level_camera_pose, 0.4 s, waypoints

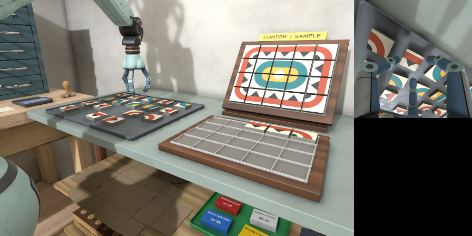R -181 182 940, 0 100 1, 82 0 -58, 65, tips 0 -40 147, 35 20 146, -35 20 147. Base. Camera 229, 0 31 95, 100 1 0
R455545485500600501582500442065t500500500i500500500m500500500 B500500500

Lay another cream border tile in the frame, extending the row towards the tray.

R454546486500600501582501442065
